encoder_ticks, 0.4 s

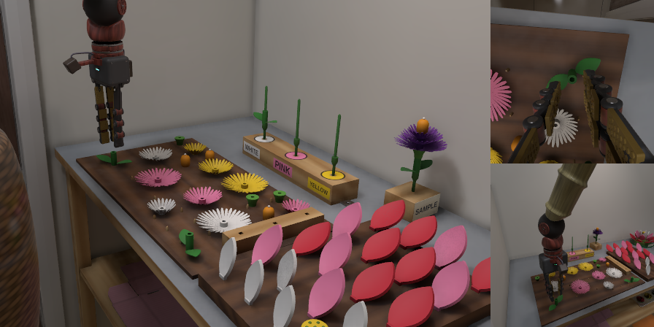R joints -20 28 36 86 0 29 33, 569 194 76, 1 0 -100, 23 97 0, 28. Torso joints 267. Camera -208 -734 489, 75 55 -37, 60 -80 3
1823,2369,2456,3030,2044,2377,2429,28,267

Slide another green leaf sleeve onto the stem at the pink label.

1821,2369,2458,3032,2051,2375,2427,28,267
